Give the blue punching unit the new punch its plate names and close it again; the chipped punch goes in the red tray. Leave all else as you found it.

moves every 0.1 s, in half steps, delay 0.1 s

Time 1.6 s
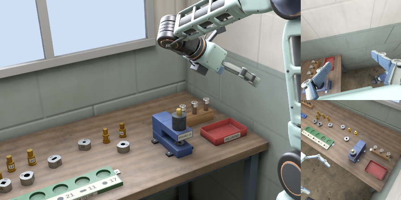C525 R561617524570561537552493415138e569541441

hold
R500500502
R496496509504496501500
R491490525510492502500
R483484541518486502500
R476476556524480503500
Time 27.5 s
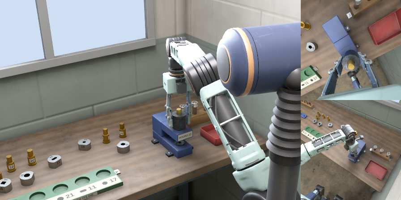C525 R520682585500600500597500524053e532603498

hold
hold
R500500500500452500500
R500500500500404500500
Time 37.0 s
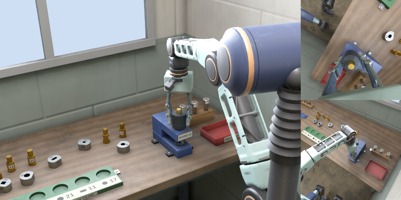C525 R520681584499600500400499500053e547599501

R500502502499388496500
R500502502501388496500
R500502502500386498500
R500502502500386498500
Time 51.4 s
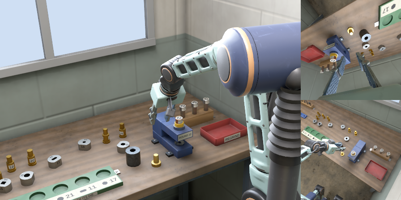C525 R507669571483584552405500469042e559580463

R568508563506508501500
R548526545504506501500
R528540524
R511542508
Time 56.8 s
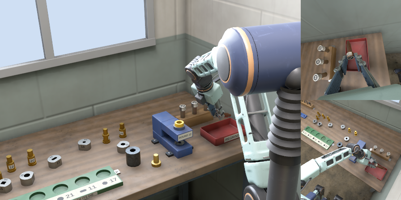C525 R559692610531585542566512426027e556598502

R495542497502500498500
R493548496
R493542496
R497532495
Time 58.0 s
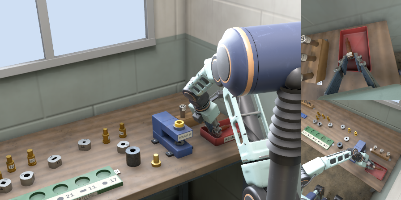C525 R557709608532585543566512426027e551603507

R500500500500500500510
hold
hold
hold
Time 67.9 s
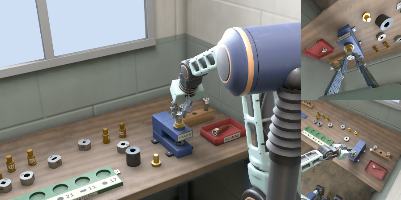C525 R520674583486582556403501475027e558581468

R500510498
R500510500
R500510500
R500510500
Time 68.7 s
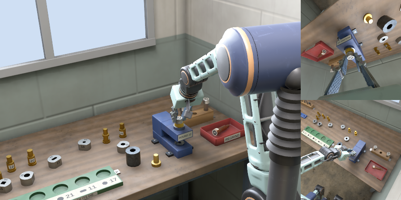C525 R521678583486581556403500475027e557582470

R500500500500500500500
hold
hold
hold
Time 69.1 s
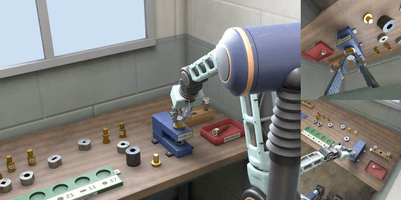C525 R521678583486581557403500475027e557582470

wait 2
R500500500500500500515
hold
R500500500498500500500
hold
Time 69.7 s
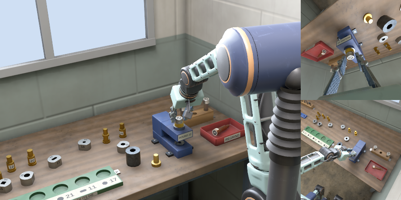C525 R521678583486582556403500475042e557582470

hold
R500492500
R500476500
R490458490500498500500
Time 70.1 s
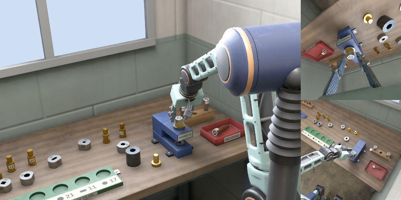C525 R520675582486582556403500475042e557582469

R474448476500496500500
R455462460498494500500
R436486444496492499500
R427514438495490497500
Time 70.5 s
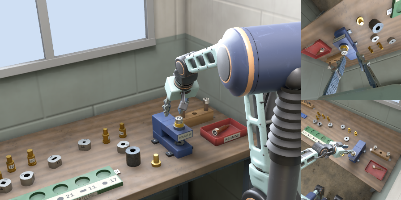C525 R511669574484583554404500471042e559580463

R429536438495490497500
R443560449494488499500
R464582468494488499500
R481592484494488499500
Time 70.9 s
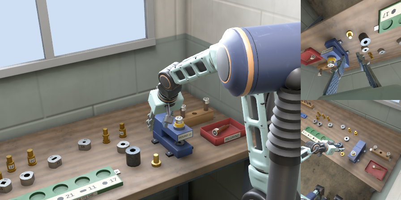C525 R500681564481585549407501463042e555581464

R491590494496490499500
R498572498498494502500
R500548500498496502500
R500524498498496500500
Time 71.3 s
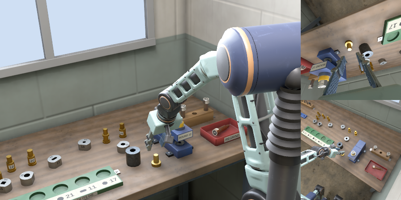C525 R498696563479586546409500458042e551583471

R500510498
hold
hold
hold
R502510500
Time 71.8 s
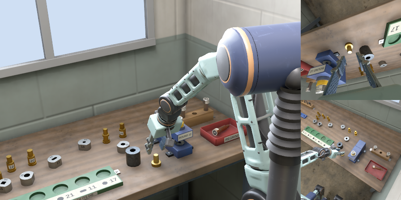C525 R498697563479586546409500458042e550584472

R500522500
R500534500
R500538500
R500534500
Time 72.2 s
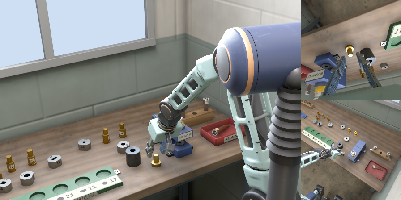C525 R499705563479586546409500458042e548585475

R498524500
R500512500
hold
hold
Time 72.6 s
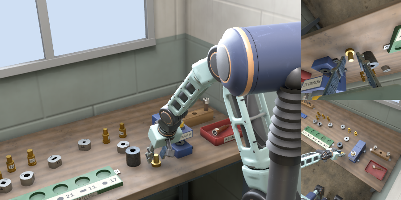C525 R499707563479586546409500458042e546586477

R500500500500500500467
hold
hold
hold
hold
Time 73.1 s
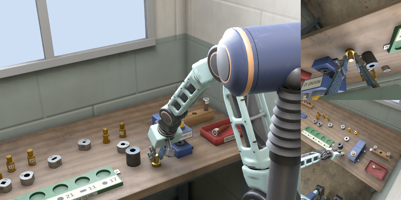C525 R499707563479586546409500458019e546586477

hold
hold
hold
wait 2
R500484500500502500500
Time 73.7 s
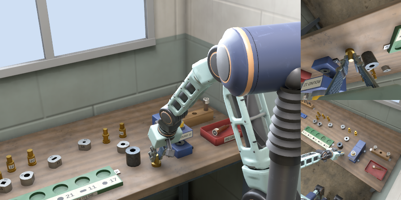C525 R499707563479586546409500458019e546586477

R500466500
R500440500500502500500
R502420500500504500500
R500404500500504500500
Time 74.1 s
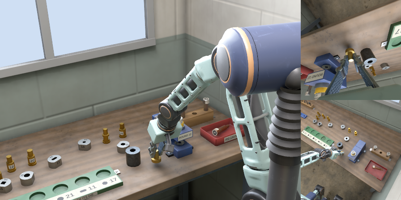C525 R499695563480586546408500460019e551583471

R504402503500504500500
R516406514500506500500
R529414527500506500500
R544426542
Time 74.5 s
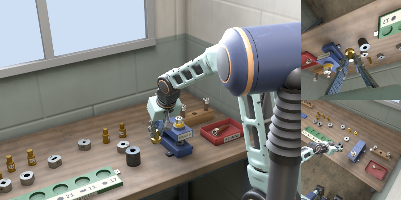C525 R501677565481586547407500463019e556581464

R556442555502504500500
R565462561502506500500
R567478561500506500500
R554494552500504500500
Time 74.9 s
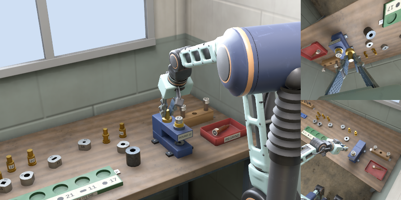C525 R513666576483586547406500466019e558581467

R539506537
R522514521
R509520508
R502514500
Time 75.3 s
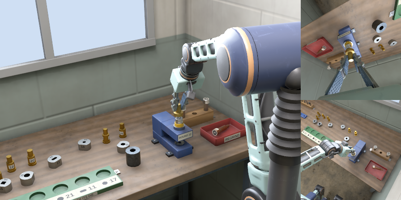C525 R520669583483586547406500467019e558582471

hold
hold
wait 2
R500500500
R498502502
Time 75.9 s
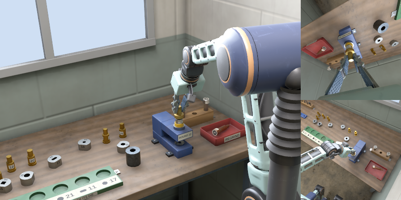C525 R520669583483586548406500467019e558582471

R498508500
R498510500
R500510500
R500510500
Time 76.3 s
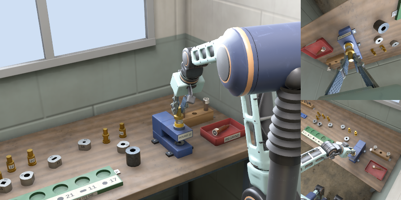C525 R520671583483586548406500467019e557582471

R500514500
R500512500
hold
R500500502500500500500
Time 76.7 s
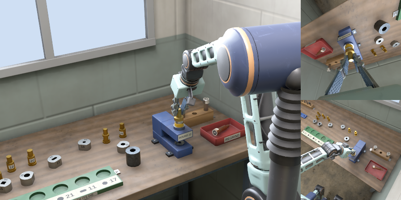C525 R520672583483586548406500467019e557582472

R500500500
hold
hold
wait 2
R500502500500500500521
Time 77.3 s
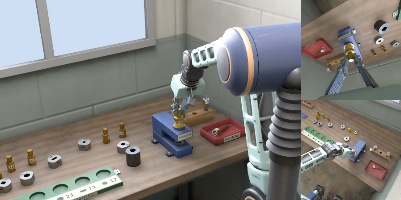C525 R520672583483586548406500467019e558582471

hold
hold
hold
hold
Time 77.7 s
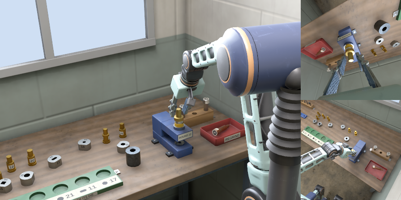C525 R520672583483586548406500467040e557582471

hold
R500498500498502500503
R500484500
R498466500500500500509
R491448496501492496500
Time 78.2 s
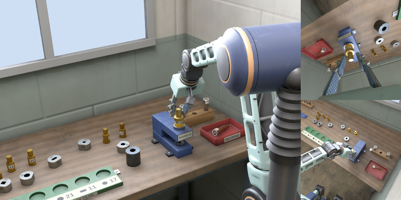C525 R520670583483586548405500468045e558582471

R477440493498484489507
R452460484496470481500
R429488477496456472506
R418502472494448470500
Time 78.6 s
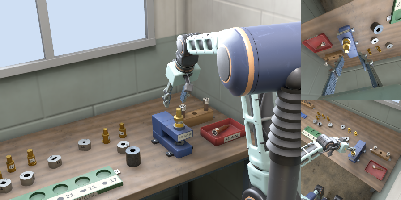C525 R513660581485589543413508452057e555583471

R418504472492446472506
R422506473491446474500
R424510474491444474506
R429516477491444476500
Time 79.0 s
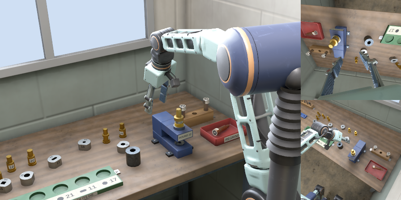C525 R493661574489594531448521417072e548587479

R437522479490444479504
R447532481490442481500
R456540485490442481500
R464550488489442483500
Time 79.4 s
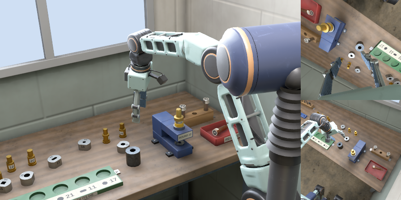C525 R481668570493598520491519402076e541593488

R471558490489442485500
R483566492488442487500
R489572496486442489500
R494576499486444491500
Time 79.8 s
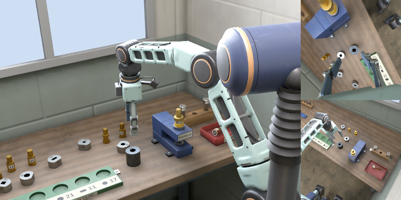C525 R477682568497600508536509407076e536600497

R498574500487448493500
R502556500491462496500
R500536498495474497500
R500518498
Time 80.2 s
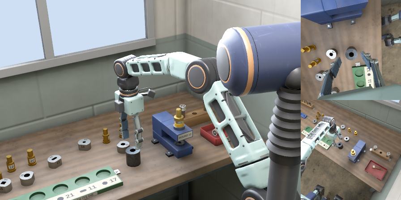C525 R477694568500600500562500422076e534607504

R500504500500496500500
hold
hold
R500516500
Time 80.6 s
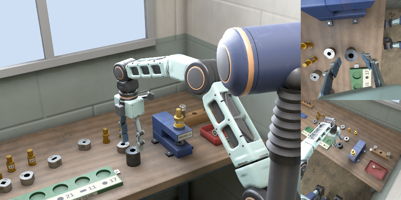C525 R477695568500600500564500423076e534607505

R500534500
R500550500500500500497
R500556500
R500548500
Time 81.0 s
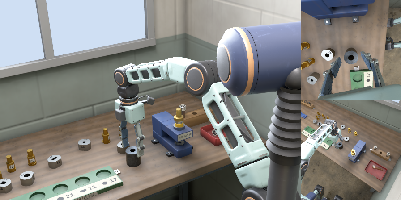C525 R477704568500600500564500423073e534609506

R500536500
R500520498
hold
hold
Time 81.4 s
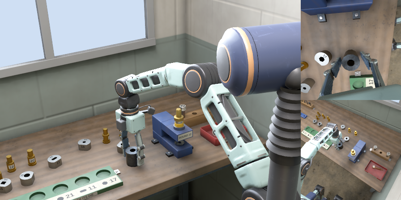C525 R477709568500600500564500423073e533611507

R500498502500500500469
R500500502
hold
hold
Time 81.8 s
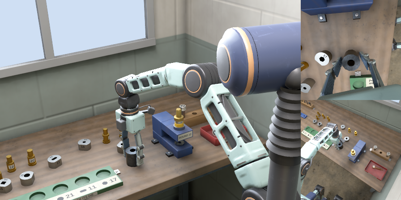C525 R477709568500600500564500423053e533611507

hold
hold
hold
hold
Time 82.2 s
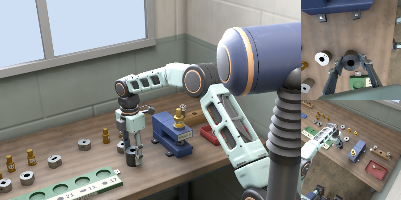C525 R477709568500600500564500423053e533611507

R500484500500494500500
R500464500500488500500
R500436500500480500500
R500414498500472500500
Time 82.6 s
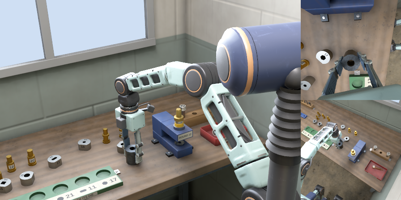C525 R477702568500600500570500429053e534609506

R500400500500466500500
R502396500500464500500
R508398502500462500500
R515400505500460500500
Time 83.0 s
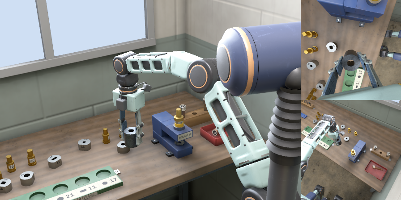C525 R477683568500600500585500447053e537605504

R532406511500456500500
R548414516500452500500
R568430525500452498500
R581452531498454498500
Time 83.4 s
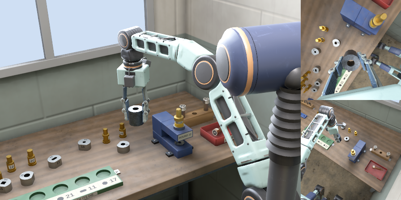C525 R485664571499600501598501479053e542603504

R591472535498456500500
R595484534500460500500
R597490535500462500500
R591494534500464498500
